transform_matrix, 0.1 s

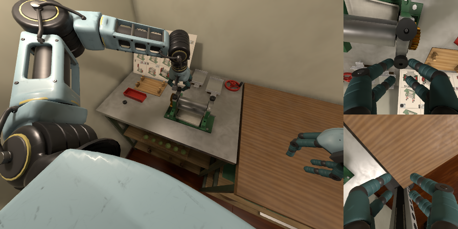R 371 -265 214, 0 0 -100, -51 -86 0, 32, tips 19 -24 131, 19 24 131, -19 24 131, -19 -25 131. L 513 204 177, 31 8 -95, -23 97 0, 24, tips 19 20 132, 19 -20 131, -19 -18 131, -19 17 131. Base. Head 29 56. Camera 116 34 561, 49 27 -83, 48 -88 0
right matrix: 0.862 -0.507 0.003 0.371 -0.507 -0.862 -0.001 -0.265 0.003 -0.001 -1.000 0.214; gripper: 0.032; thumb: 0.019 -0.024 0.131; index: 0.019 0.024 0.131; middle: -0.019 0.024 0.131; ring: -0.019 -0.025 0.131
left matrix: -0.922 -0.226 0.315 0.513 -0.213 0.974 0.075 0.204 -0.324 0.003 -0.946 0.177; gripper: 0.024; thumb: 0.019 0.020 0.132; index: 0.019 -0.020 0.131; middle: -0.019 -0.018 0.131; ring: -0.019 0.017 0.131
base: 0.000 0.000 0.000
head: 0.498 0.979

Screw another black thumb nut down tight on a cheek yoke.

right thumb: 0.019 -0.025 0.131; middle: -0.019 0.025 0.131
left matrix: -0.944 0.067 0.322 0.514 0.065 0.998 -0.019 0.199 -0.323 0.003 -0.946 0.177; gripper: 0.016; thumb: 0.019 0.013 0.129; index: 0.019 -0.010 0.127; middle: -0.019 -0.007 0.127; ring: -0.019 0.006 0.127
head: 0.497 0.979
